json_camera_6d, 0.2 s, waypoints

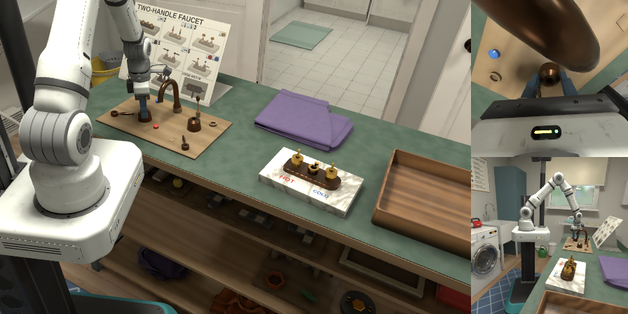R -309 -157 1330, -5 78 62, 22 62 -76, 43. Base. Camera 753, 6 -79 -61
{"arm": {"position": [-0.309, -0.157, 1.330], "rotation": [0.974, -0.100, 0.203, 0.221, 0.615, -0.757], "gripper": 0.043}, "base": [0.000, 0.000, 0.000]}

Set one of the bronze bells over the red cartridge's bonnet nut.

{"arm": {"position": [-0.306, -0.188, 1.305], "rotation": [0.974, -0.093, 0.209, 0.221, 0.614, -0.757], "gripper": 0.032}, "base": [0.000, 0.000, 0.000]}
